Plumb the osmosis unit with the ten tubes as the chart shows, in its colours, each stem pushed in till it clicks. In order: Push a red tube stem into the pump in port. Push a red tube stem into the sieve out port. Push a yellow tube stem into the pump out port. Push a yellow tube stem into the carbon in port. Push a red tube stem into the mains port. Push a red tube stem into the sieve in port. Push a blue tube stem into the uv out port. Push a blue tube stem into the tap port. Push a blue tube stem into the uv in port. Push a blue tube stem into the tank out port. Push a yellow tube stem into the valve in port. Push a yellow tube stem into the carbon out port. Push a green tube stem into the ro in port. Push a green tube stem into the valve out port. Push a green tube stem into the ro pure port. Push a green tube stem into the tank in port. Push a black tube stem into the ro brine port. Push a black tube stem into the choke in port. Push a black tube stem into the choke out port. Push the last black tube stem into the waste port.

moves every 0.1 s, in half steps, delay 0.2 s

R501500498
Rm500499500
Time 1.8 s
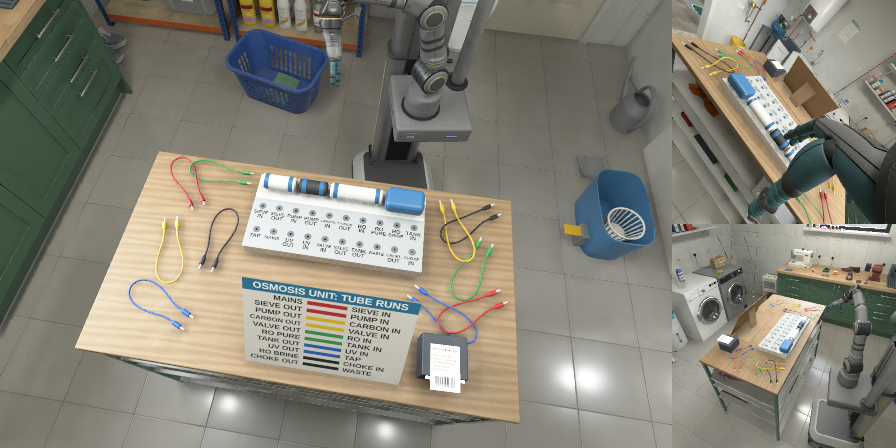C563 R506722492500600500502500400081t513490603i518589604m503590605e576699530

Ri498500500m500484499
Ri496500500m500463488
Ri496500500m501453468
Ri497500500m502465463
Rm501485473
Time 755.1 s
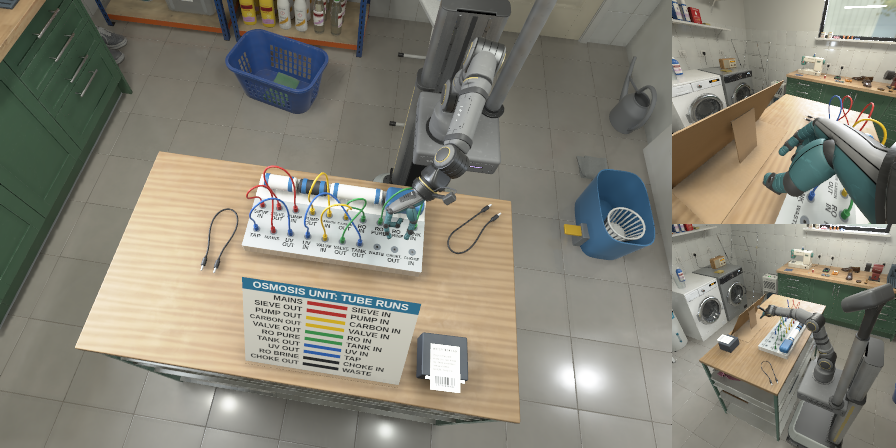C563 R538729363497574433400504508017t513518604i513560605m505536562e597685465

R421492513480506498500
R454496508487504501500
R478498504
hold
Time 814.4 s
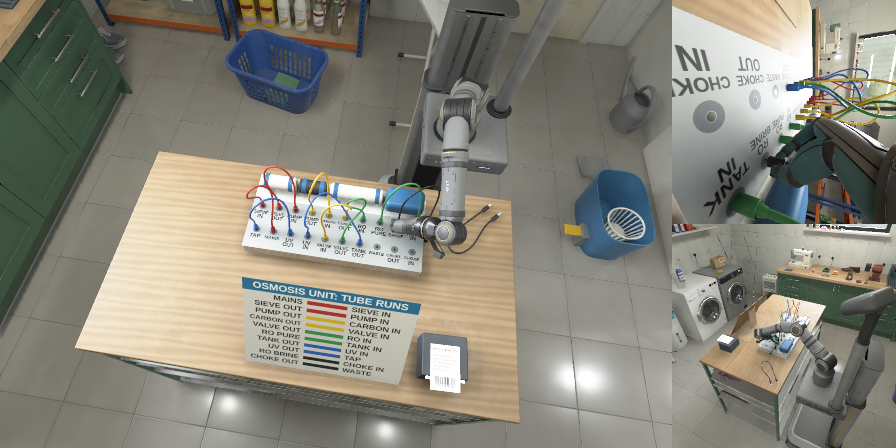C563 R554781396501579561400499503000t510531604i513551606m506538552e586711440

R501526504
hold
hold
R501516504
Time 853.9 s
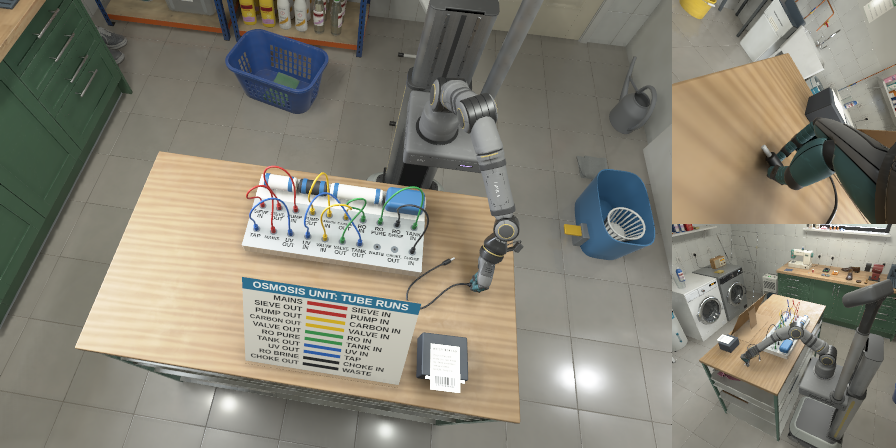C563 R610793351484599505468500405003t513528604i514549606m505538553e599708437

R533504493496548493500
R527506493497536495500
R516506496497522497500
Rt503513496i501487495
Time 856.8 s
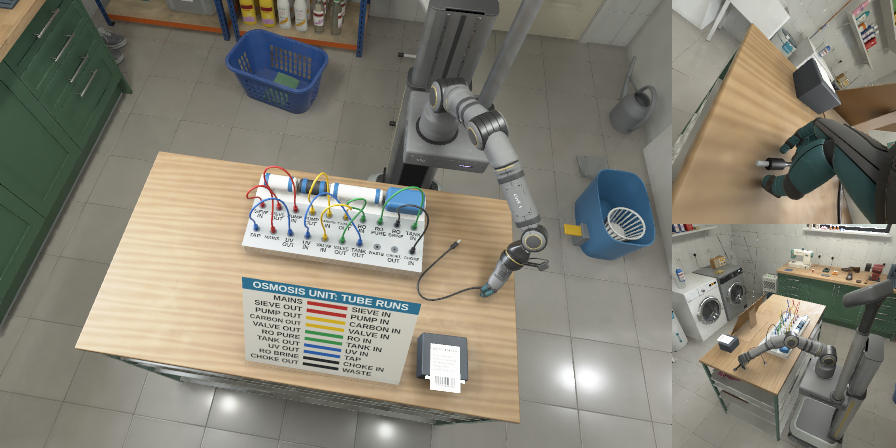C563 R618794349492600506433500426022t513516604i513564605m505536562e607717433

Rt500494501i499505501m500500501
R498492499t500487503i499510503m500500502
R498478499t499485503i499510503
R497462503t500489502i500508502m500500501
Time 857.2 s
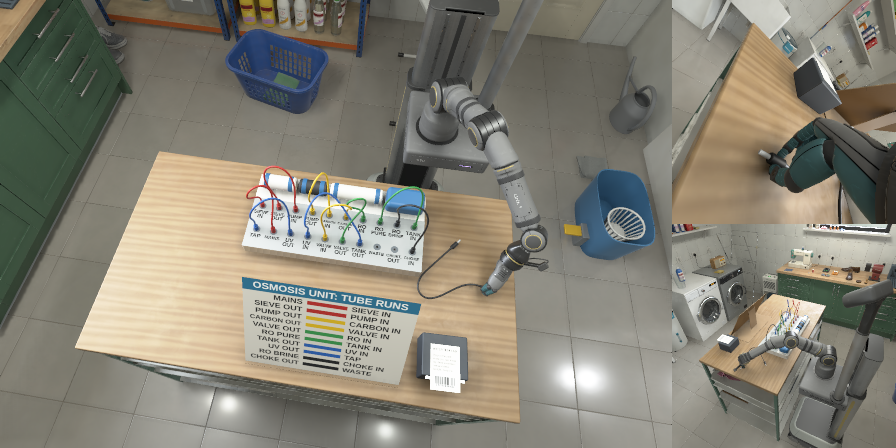C563 R618794349492599506434500425006t513527603i513555604m505536560e607717433

R497444512500498500500t500498500i500501500
R493432523500488492500t500503499i500498499
R492424537497470480500i500497499
R487422552496454472500
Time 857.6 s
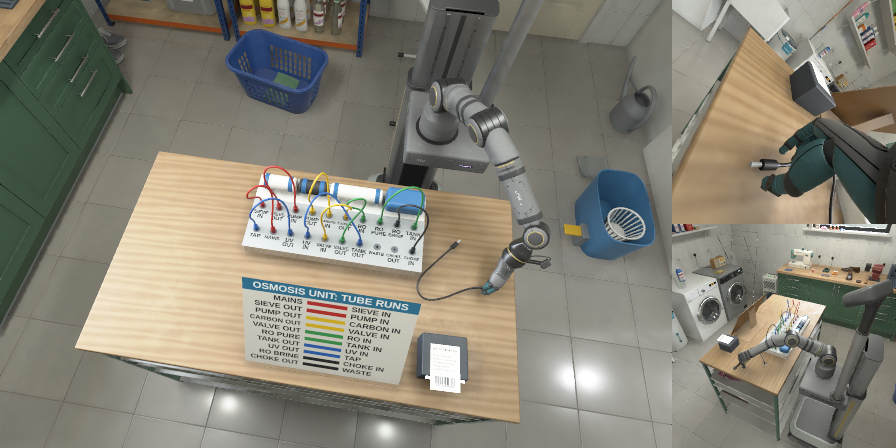C563 R618787350492599506434500425022t513515605i513563606m505536562e605711436

R486424563495446467500t500501500
R487430569497444468500
R484434572497444468500e420436592
R481442576497444468500
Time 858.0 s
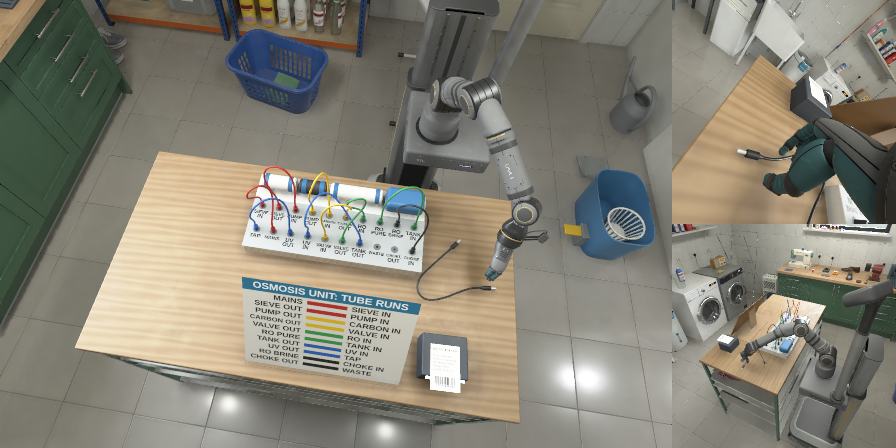C563 R617774359507600504457507410018t513518604i513561605m505536562e593694451

R476448576497446466500
R473458580497446466500
R471462581497446466500
R468466584495446465500
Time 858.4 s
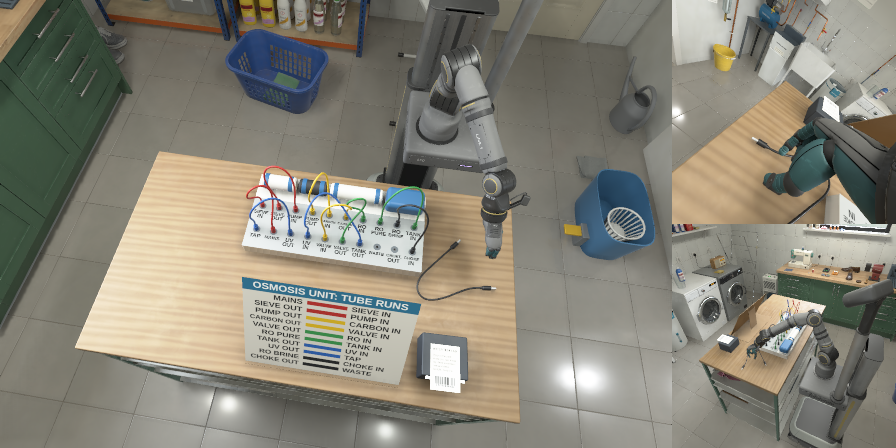C563 R614764372525597507490510401017t513518604i513561605m505536562e579687466

R466464584495446465500
R468468576495450467500
R474472563495458474500
R482480543497472480500e432556528
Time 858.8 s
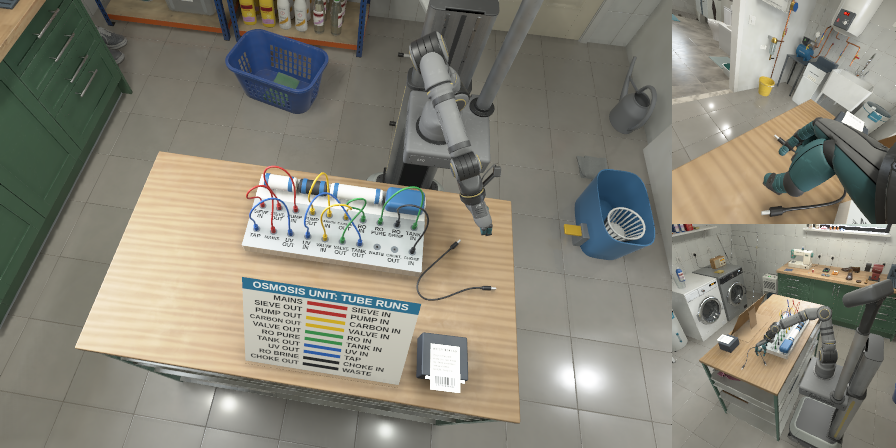C563 R610759387539591515523506403017t513518604i513561605m505536562e557694478

hold
hold
R500498500501498498500
hold
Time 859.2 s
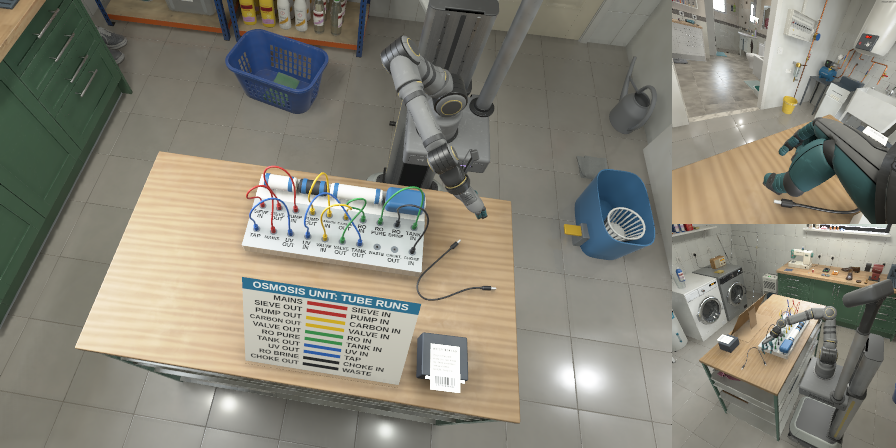C563 R607755395546587519539500408017t513518604i513561605m505536562e549700482

hold
B499502499
B498507494
B495514487
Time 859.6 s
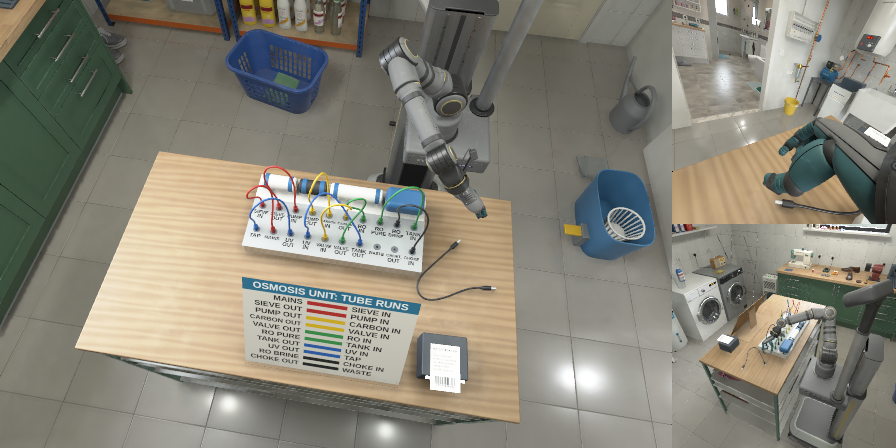C563 R607755395546586520539500408017t513518604i513561605m505536562e549701482

B493523480
B490531474
B488539467
B486545461
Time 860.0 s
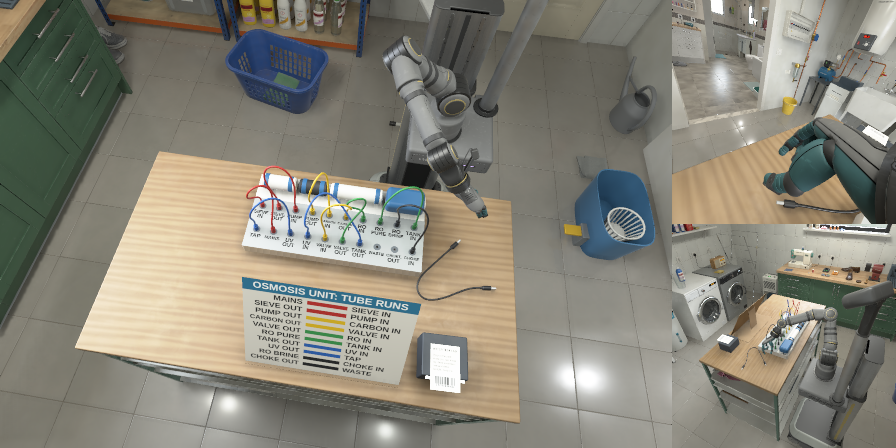C563 R609755396547586518535500407017t513518604i513561605m505536562e556701485

B484552455
B482558450
B481563445
B480567442
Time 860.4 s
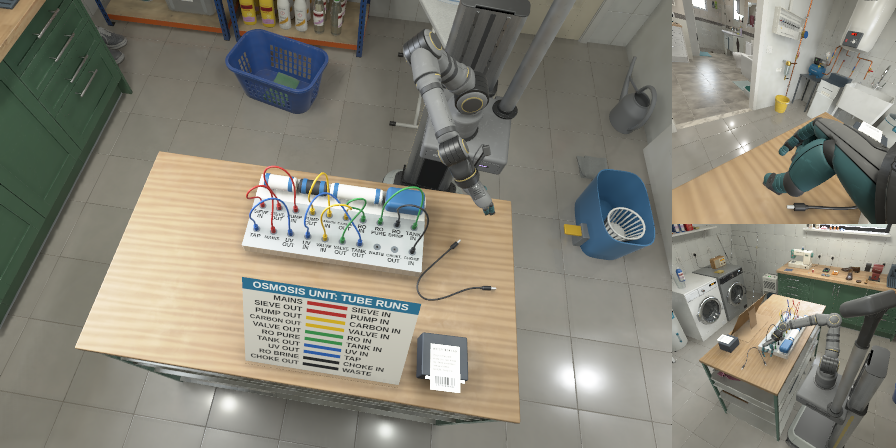C563 R616755398549586513525500403017t513518604i513561605m505536562e574701493

B480570439
B479573437
B479575436
B478576435
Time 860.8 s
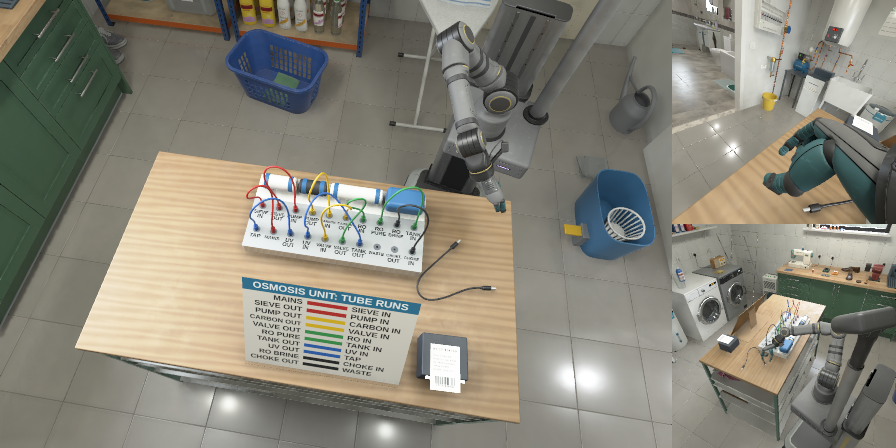C563 R626755399550586504509500400017t513518604i513561605m505536562e601701500

B479575435
B479574436
B479571439
B480568441
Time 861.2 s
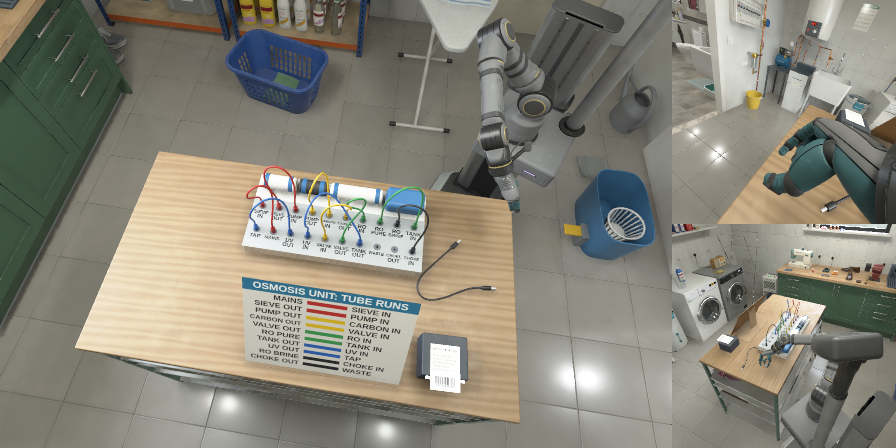C563 R638755399550586495491500400017t513518604i513561605m505536562e630701503

B481564445
B483559449
B484553454
B486547459
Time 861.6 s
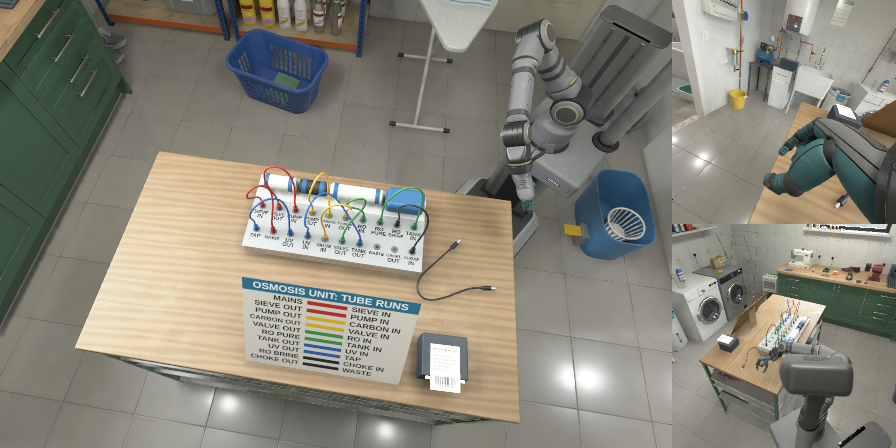C563 R647755397549586488475500403017t513518604i513561605m505536562e656701501

B487541465
B489533471
B492525478
B494517485
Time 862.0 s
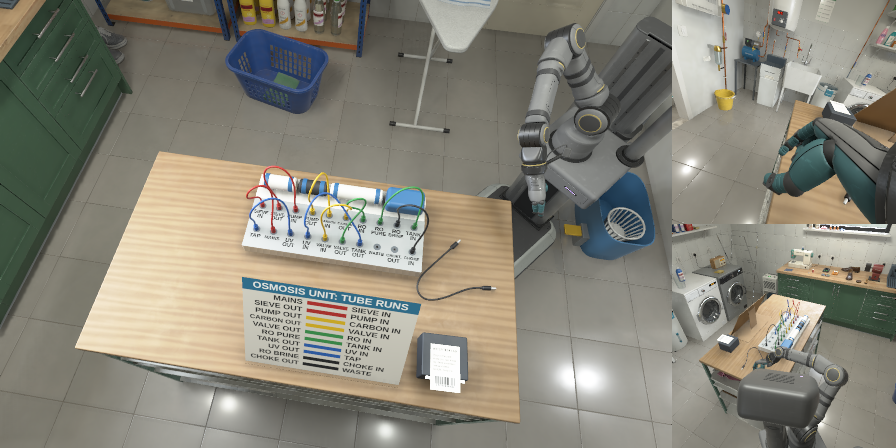C563 R654755394547586482465500406017t513518604i513561605m505536562e673701497

hold
B500505495
B504508491
B507517482
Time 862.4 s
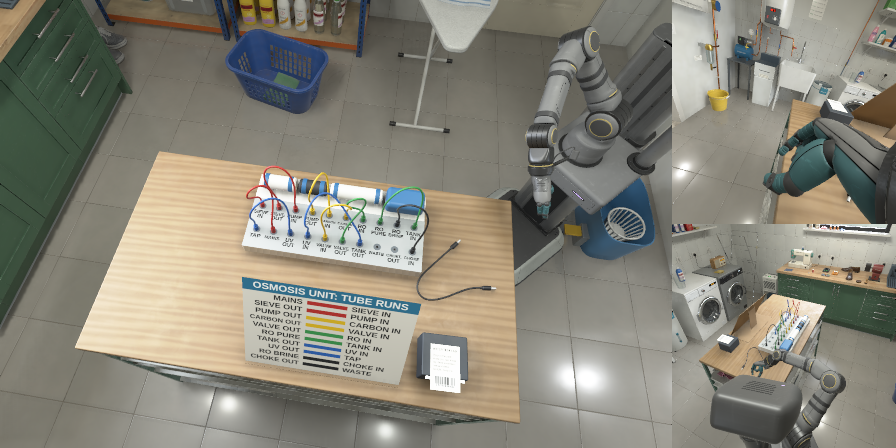C563 R656755393546586481461500408017t513518604i513561605m505536562e677701496

B511526474
B514535465
B517542458
B520549450
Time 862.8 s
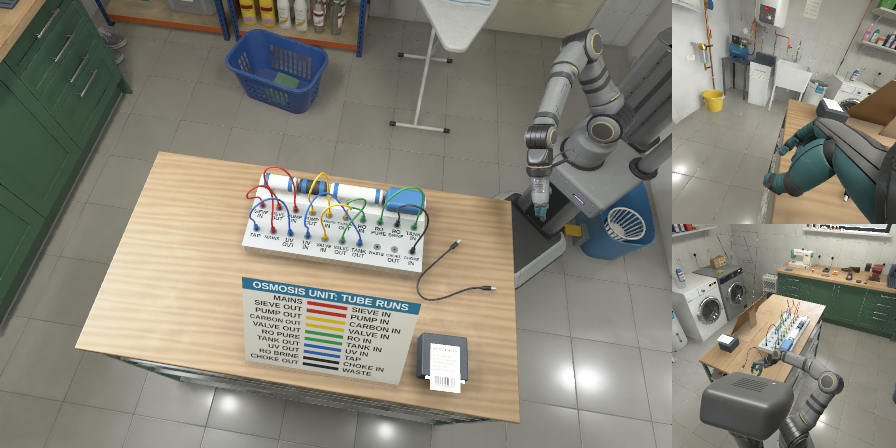C563 R653755390545586478456500410017t513518604i513561605m505536562e681701490

B524555444
B527560438
B529564434
B530567430
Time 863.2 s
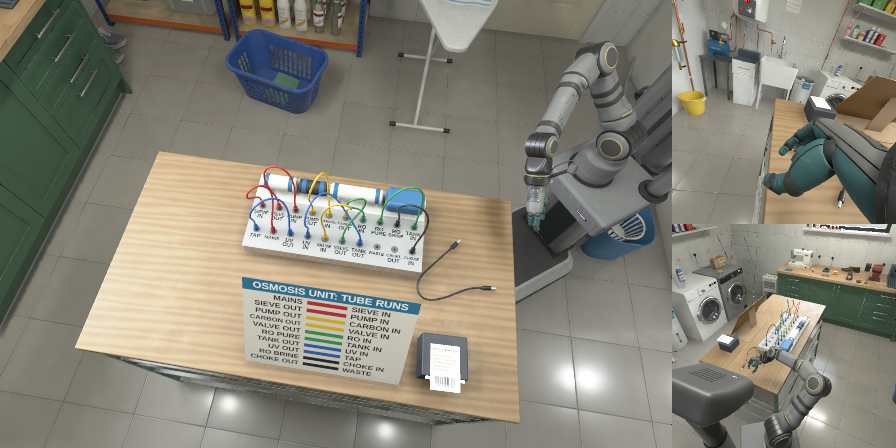C563 R646755380542586472444500417017t513518604i513561605m505536562e687701474

B531569428
B531570427
B532570428
B531569429
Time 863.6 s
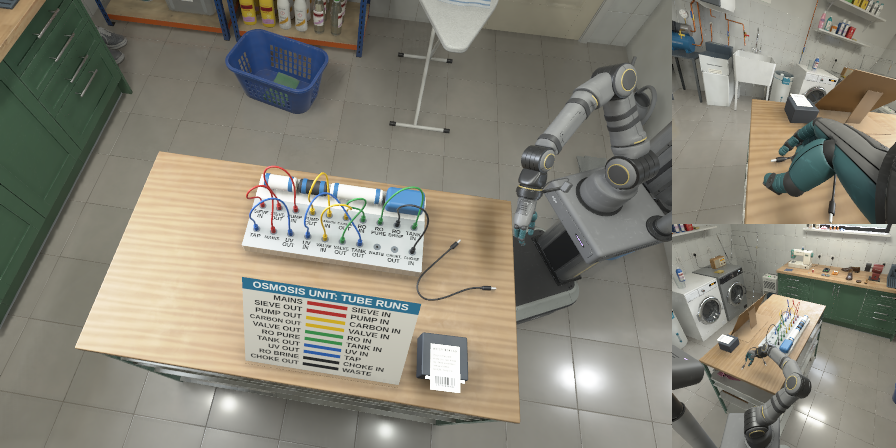C563 R633755369536586464429500429017t513518604i513561605m505536562e692701453

B530567431
B528563435
B526559440
B523553445
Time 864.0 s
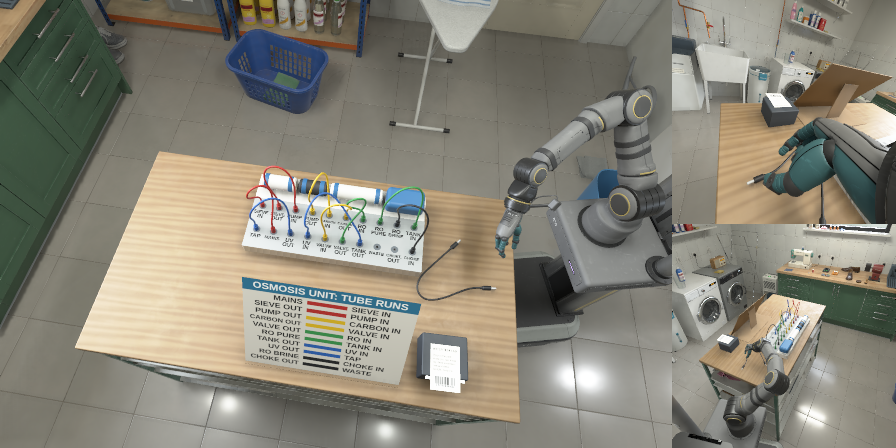C563 R619755361528586458417500444017t513518604i513561605m505536562e693701432

B520547451
B517540458
B513533467
B510524475
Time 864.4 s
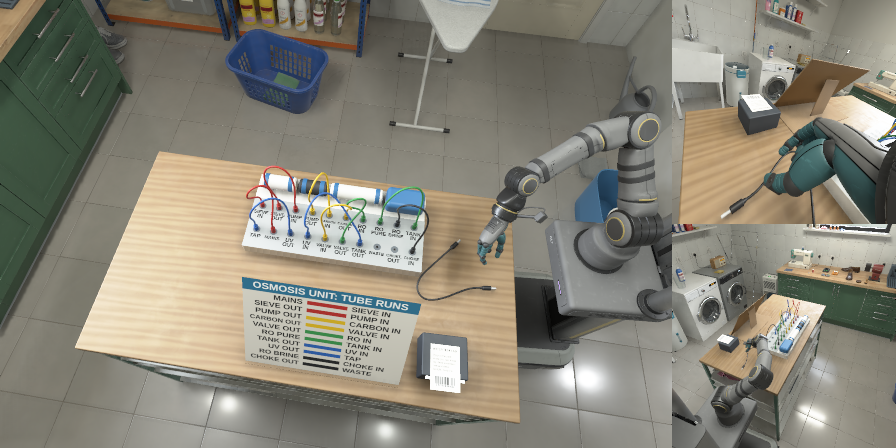C563 R607755356522586455410500457017t513518604i513561605m505536562e691701417

B506516484
hold
hold
hold
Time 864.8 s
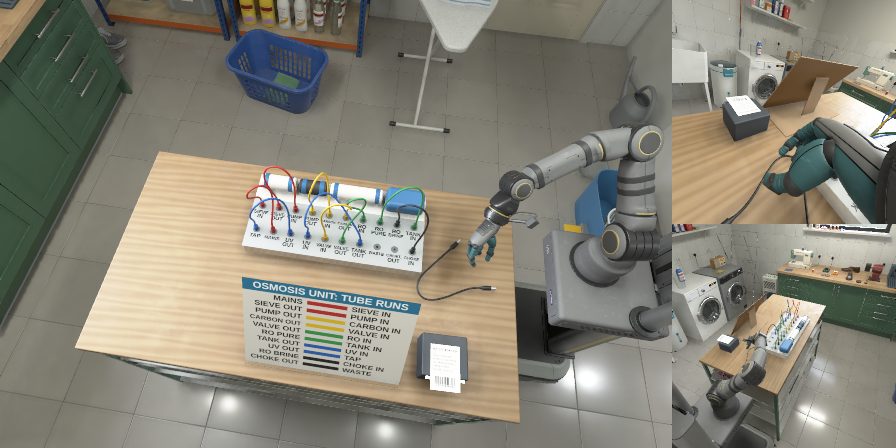C563 R601755355519586453407500463017t513518604i513561605m505536562e690701412

hold
hold
R505506497499488498500
R510516494497476497500
